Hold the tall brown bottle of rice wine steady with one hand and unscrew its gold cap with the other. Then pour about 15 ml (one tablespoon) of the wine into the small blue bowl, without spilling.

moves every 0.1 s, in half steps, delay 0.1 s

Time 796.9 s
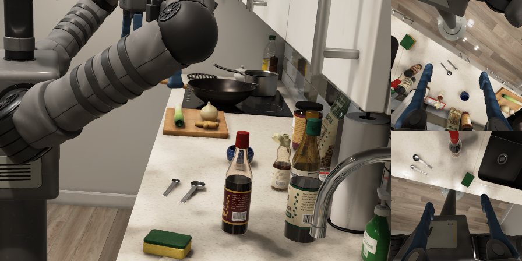C517 R485560547500600500536500407124e496525470 L459560612500600500464500593124e428526683

hold
Le490492498
Le472478496
Le456464493
Le445456489
Le442454485
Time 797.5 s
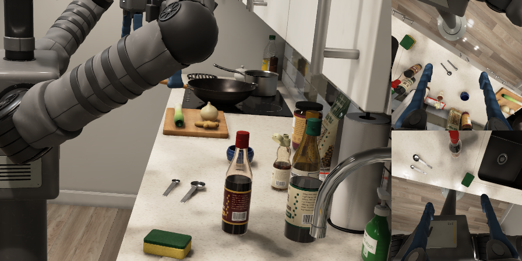C517 R485560547500600500536500407124e496525470 L459560612500600500464500593124e425524682

Le441454481
Le440454478
R500500500500504500500 L504502499498498499500e446460478
R501500503500516500500 L514508497492494499500e462476486
R502502505500532500500 L530518494485486499500e489500502
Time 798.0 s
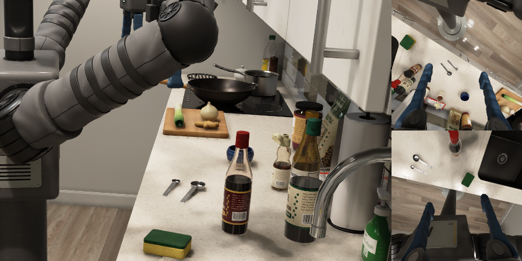C517 R485560547500600500534500406124e496525470 L460561612500600499463501593124e412514678

R505504510500554500500 L550532490475478499500e512526521
R508504513500574500500 L571544487466470500500e526546535
R509504516500594500500 L585554484457462501500
R510506519500606500500 L595558479451458499500
R508506518500612500500 L599560478449454499500
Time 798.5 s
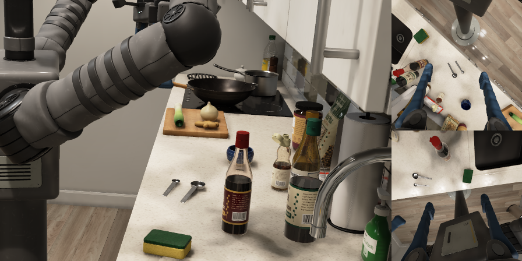C517 R486561549500600500484500401124e497526472 L473569609501597477445520581124e417522684

R510506520500614500500 L602562477448454498500
R510506520500614500500e517518523 L602562477448452498500e516582544
R510506520500614500500e518520526 L602562477446452497500e511582540
R510506519501616498500 L601562479446452497500e508580537
R508506518501616498500 L599560478446452497500
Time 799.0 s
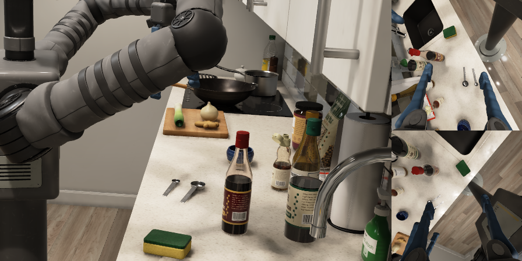C517 R488562553500600500419500442124e501529477 L493581603513583446424543548124e422537692

R510506519501616498500 L599560480448452498500
R510508519502614501500 L598558482448452498500
R510506519502614501500e507508517 L596558481449450499500
R510508520502616501500 L593556483449450499500
R508508520500616500500 L592554482452448498500
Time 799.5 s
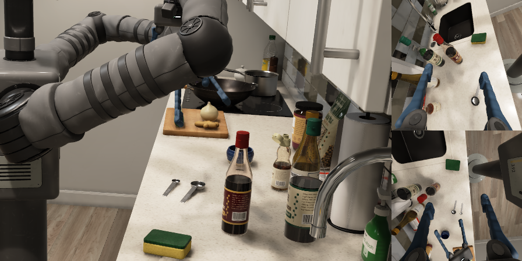C517 R490563557500600500402500518124e503532481 L513593599533561428414551504124e424552696

R510508519500616500500e503500516 L589552483452446498500e520540503
R510506519501616498500 L587552482454444498500e531510492
R510506519501612498500 L580550478456446499500e548462473
R508506518501608498500e503502516 L573544480460448500500e566414447
R509506516501602498500e502502513 L567540486462450499500e581398429
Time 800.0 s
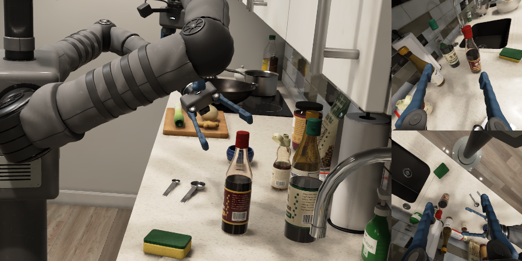C517 R492565560501600500437501578124e504532484 L528603595557541429419546463124e429555696

R509506516501604498500 L567540497466446500500e589418424
R508506518503608499500e505506517 L571542504468440501500e595454426
R510508519502612501500e503504516 L573546505471436504500e600486430
R510508519502614501500e505508517 L568546501473436505500e599522438
R513508517500614500500e503504516 L564542500473436505500e592554450
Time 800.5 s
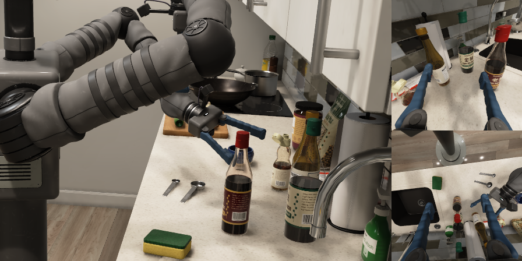C517 R494566564501600500514500599124e504533488 L543611593582527449443529423124e450544680

R514510520500614500500e505506517 L559540500472436507500e584584460
R517508519500616500500 L557534501472434507500e577600462
R517508519503616499500e503506514 L553530500472436507500
R517508519503616499500e503508514 L548524502475440506500
R517508519502614501500 L544520503477446505500
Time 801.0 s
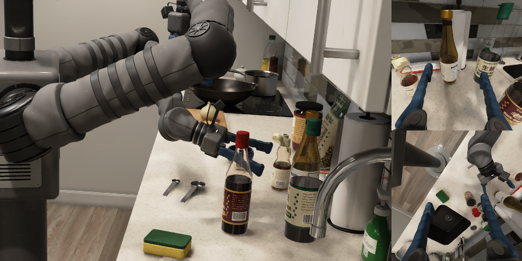C517 R497568568501600499580500559124e505534492 L555618593595524483480510402124e465560671

R515508516502606501500 L533512503482458504500
R515508516502596501500e504508512 L525508502486468503500
R510506512502576501500e502504507 L515504501
R509504510500556500500 L506502500496490501500
R504502506500534500500
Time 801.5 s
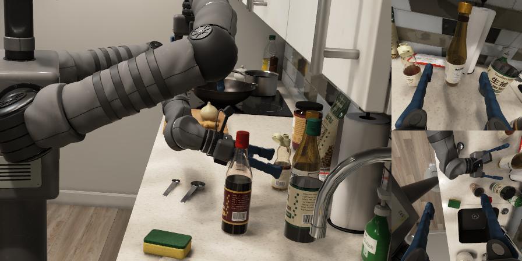C517 R500569570500600500600500505124e506536494 L560619594597526501501500400124e471566664

R503502503
hold
hold
hold
L515502499
L532506501
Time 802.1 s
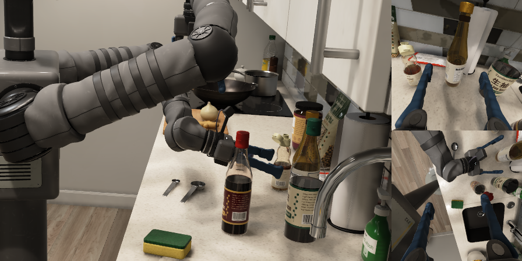C517 R500569571500600500600500494124e506536494 L560620594597526502502500400124e472567664

L558510504
L578516507
L592518510e523504466
L593518508e524504462
L580516508
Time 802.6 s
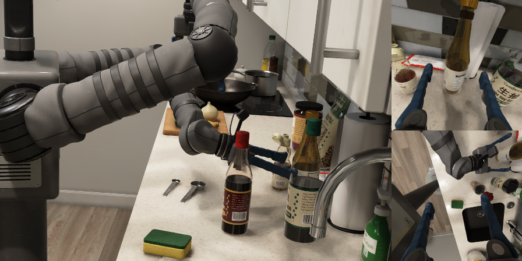C517 R500569571500600500600500494124e506536494 L571622594597526502502500400124e474568660

L559512506
L537508505
hold
hold
hold
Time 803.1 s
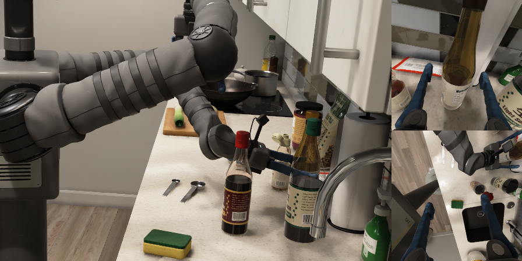C517 R500569571500600500600500494124e506536494 L583624595597526502502500400124e477569655

hold
L500500500500500500460
L500500500500500500460
L500500500500500500460
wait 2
L500500500500500500460
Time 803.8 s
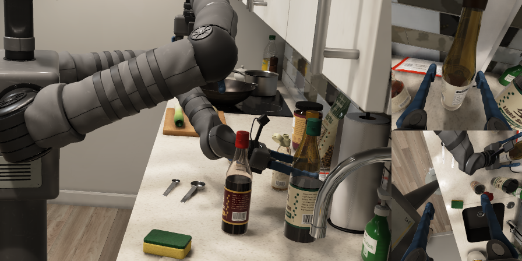C517 R500569571500600500600500494124e506536494 L583624595597526502502500400084e477569655

L500500500500500500460
L500500500500500500460
L500500500500500500460
L500500500500500500490
L500500500500500500490
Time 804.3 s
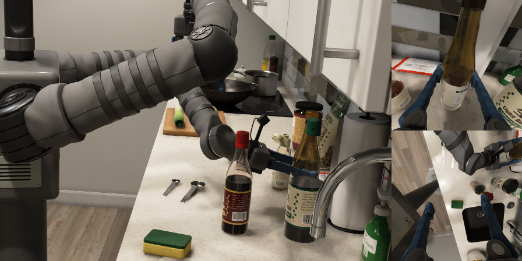C517 R500569571500600500600500494124e506536494 L583624595597526502502500400070e477569655

L500500500500500500490
L500494500
L500482500
L500472500
L500462500
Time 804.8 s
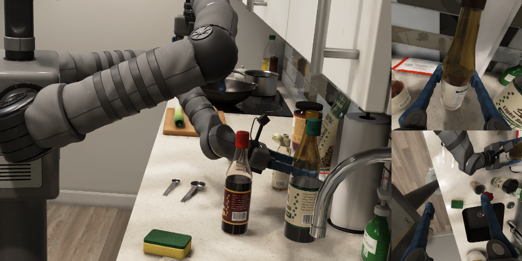C517 R501569571500600500600500494124e506536494 L583624595596526502502500400070e477568655

L500464500
L500474500
hold
hold
hold
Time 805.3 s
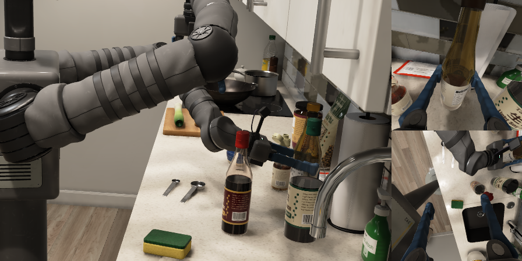C517 R501569571500600500600500494124e506536494 L583619595596526502502500400070e476565655

hold
L483492500500502500500
L466488500500506500500
L439484499500512500500
L415482499500520500500e454476562
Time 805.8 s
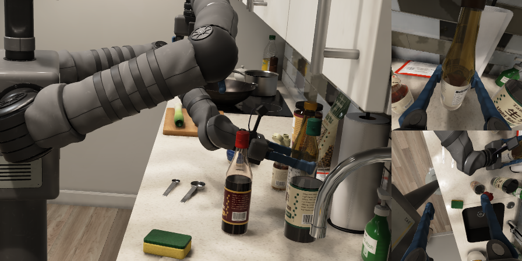C517 R501569571500600500600500494124e506536494 L580618595597526500500500400070e475564657

L394482500500528500500e437474581
L377484498500536500500e420476592
L366488494500544500500e407484598
L359494490500548500500e399490598
L359498479500550500500e400498587
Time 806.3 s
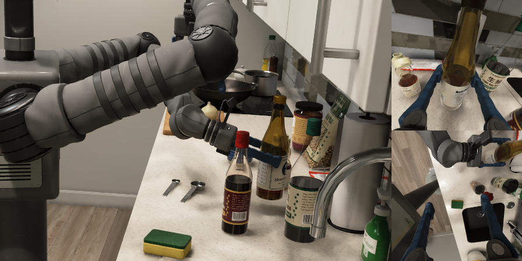C517 R501569571500600500600500494124e506536494 L558615596594526479478500402070e464560673

L361502467500550500500e407504575
L366504452500548500500e421510559
L371504439500548500500e437514545
L377508428500546500500e454516532
L382508421500544500500e469516521
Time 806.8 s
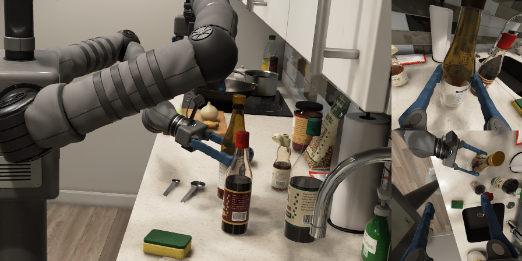C517 R500569571500600500600500494124e506536494 L532616588583526450448500414070e447561688

L387510417500544500500e483518513
L392510416500542500500e493518508
L399512419500540500500e501518503
L409514429500536500500e506520500
L432520448499526502500
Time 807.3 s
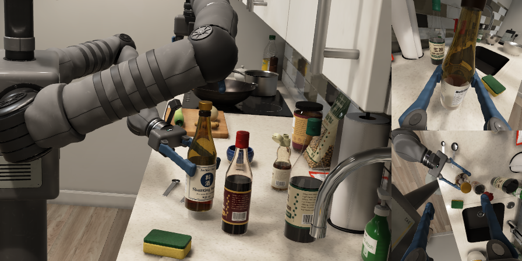C517 R500569571500600500600500494124e506536494 L510618573566526429427500432070e443565691

L455526465499518502500
L476528483
L490524492
hold
L498508499
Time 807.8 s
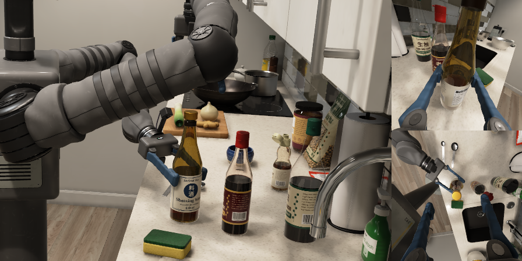C517 R500569571500600500600500494124e506536494 L503623568558526423420500440070e444570690

hold
hold
hold
R500512500500500500460
R500524500500500500460
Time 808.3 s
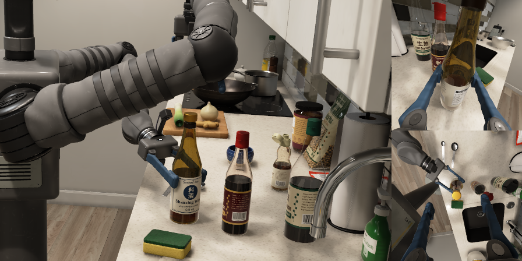C517 R500570571500600500600500494124e506536494 L503624567558526423420500440070e444571690

R500544500500500500460
R500558500500500500460
R498566499500500500460
R499568497
R498558499
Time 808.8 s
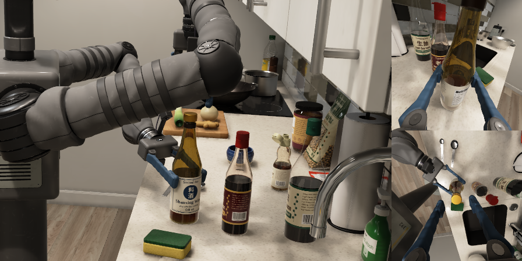C517 R500579571500600500600500494060e509542494 L503624567558526423420500440070e444571690

R500546500
R500528500
R500514500
L500498500
hold
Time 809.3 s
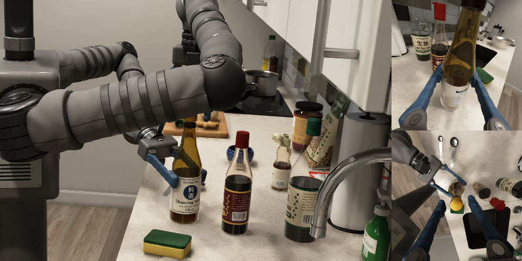C517 R500586571500600500600500494060e511549493 L503624567558526423420500440070e444571690

hold
R499500497
R497500497500500500460
R497500497500500500460
R499500497500500500460
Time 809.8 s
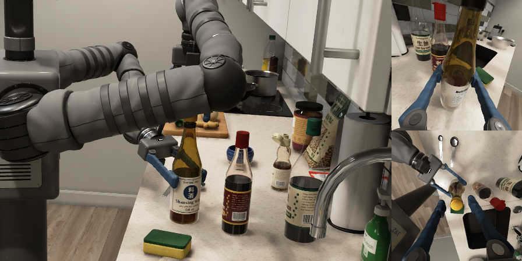C517 R500586570500600500600500494060e511549493 L503624567558526423420500440070e444571690

hold
hold
R500500500500500500460
R500498500500500500490
R500498500500500500490
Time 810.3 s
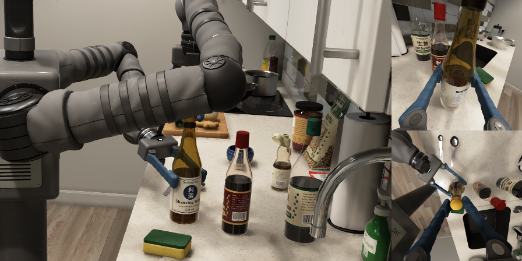C517 R500586570500600500600500494031e511549493 L503624567558526423420500440070e444571690

R498498499500498500490
R498498499500492500500
R498498499500484500500
R500498500500470500500
R500498500500456500500
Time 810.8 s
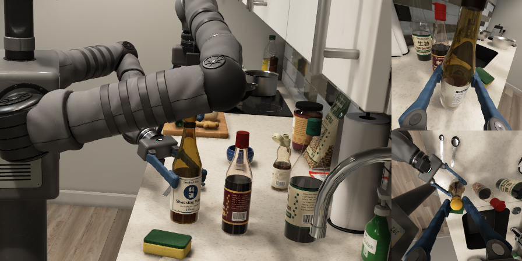C517 R500586570500600500600500500030e511549492 L503624568560526424421500438070e445570690

R500496500500434500500
R498496499500414500500
R498496499500390500500
R498494499500370500500e490474492
R500494500500358500500
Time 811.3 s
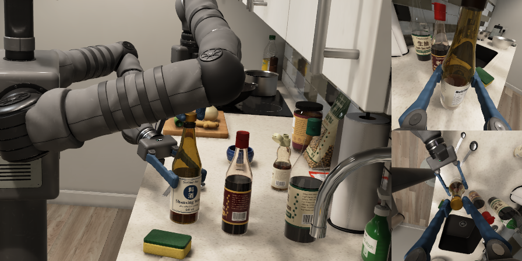C517 R500586570500600500583500556030e510545491 L503624567558526423420501440070e445571690

R500496500500354500500
R498496499499352502500
R498496499500350500500
R498496499500350500500
R498496499500350500500
